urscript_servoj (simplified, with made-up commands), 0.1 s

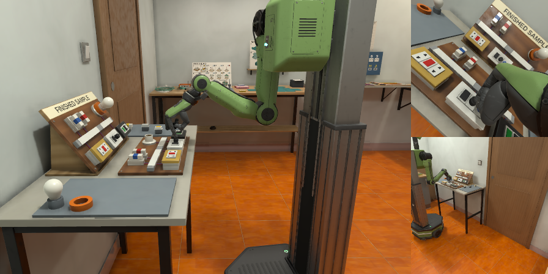R joints -3 -2 125 -85 -4, 438 -143 880, -1 0 -100, 100 5 -1, 0, tips 21 44 80, 17 48 124, 6 44 75, -10 40 66. Torso joints 750. Base. Camera 477 980 1200, -13 -95 -28, -99 14 -1
servoj([-0.0595, -0.0351, 2.1826, -1.4863, -0.0622])
rq_move(255)
set_thumb([0.021, 0.044, 0.080])
set_index([0.017, 0.048, 0.124])
set_middle([0.006, 0.044, 0.075])
set_ring([-0.010, 0.040, 0.066])
set_torso([0.750])
set_base([0.000, 0.000, 0.0000])

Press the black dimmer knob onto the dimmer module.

servoj([-0.0539, -0.0334, 2.1866, -1.4947, -0.0601])
set_thumb([0.021, 0.045, 0.080])
set_index([0.017, 0.051, 0.125])
set_middle([0.006, 0.043, 0.075])
set_base([0.000, 0.000, 0.0001])
